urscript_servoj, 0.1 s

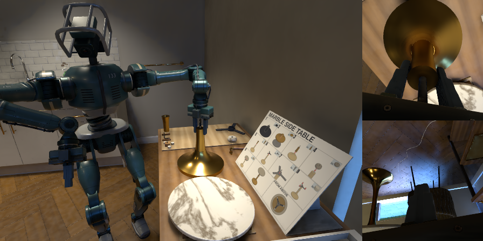R joints 104 43 -127 128 -135 75 -64, 444 -205 122, 55 -18 -82, 32 95 0, 0. L joints 101 68 -102 102 94 -86 -31, 445 356 184, 0 -1 -100, 91 42 0, 39. Torso joints 333. Base. Camera 1147 -141 559, -82 46 -35, 50 86 -4
servoj([1.8201, 0.7450, -2.2177, 2.2399, -2.3496, 1.3013, -1.1090]) # right
rq_move(255) # right
servoj([1.7580, 1.1792, -1.7890, 1.7817, 1.6354, -1.5055, -0.5426]) # left
rq_move(164) # left
set_torso([0.333])
set_base([0.000, 0.000, 0.0000])

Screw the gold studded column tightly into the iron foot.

servoj([1.8366, 0.7508, -2.2115, 2.2476, -2.3311, 1.3051, -1.1191]) # right
servoj([1.8189, 1.1758, -1.8443, 1.7874, 1.6485, -1.5023, -1.0100]) # left
rq_move(255) # left
set_torso([0.326])
set_base([0.000, 0.000, -0.0001])
